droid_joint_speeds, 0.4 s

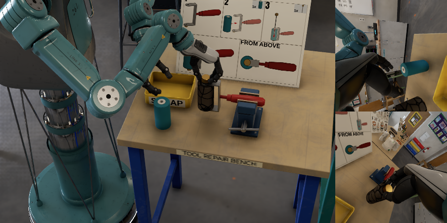R joints 47 29 -50 109 19 -96 61, 510 -158 168, 1 0 -100, 98 -19 1, 19, tips 15 29 124, 24 63 125, 6 62 124. L joints 68 10 -95 104 32 -40 -18, 378 -164 152, 63 -29 -72, 42 91 0, 66, tips 15 -7 125, 21 -87 126, 4 -88 125. Torso joints 398. Base. Camera 494 -1429 1245, -6 72 -69, 100 4 -5

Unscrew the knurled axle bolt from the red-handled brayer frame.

[0.09, 0.45, 0.04, -0.18, 1.28, 1.09, -1.89, 0.96, 0.000, 0.000, 0.000, 0.000, 0.000, 0.000, 0.000, 0.000, 0.000, 0.00, 0.00, 0.00, 0.00, 0.00, 0.00, 0.00, 0.31, 0.000, 0.000, 0.000, 0.000, 0.000, 0.000, 0.000, 0.000, 0.000, 0.000, 0.000, 0.000, 0.000]
